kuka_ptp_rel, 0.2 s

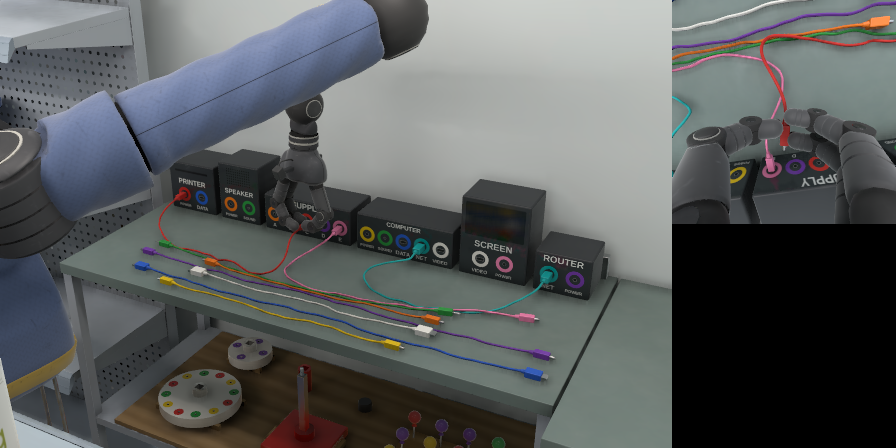R joints 110 24 -119 101 -68 17 76, 755 -83 71, -6 1 -100, 2 100 0, 2, tips 0 -13 158, 15 9 161, -15 15 158. Torso joints 675. Base. Camera -396 -1181 824, 68 60 -42, 65 -76 -2

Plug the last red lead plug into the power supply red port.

PTP_REL {A1 -0.81, A2 -3.23, A3 -0.43, A4 -2.48, A5 0.43, A6 0.84, A7 -6.08}
GRIP(0.0)
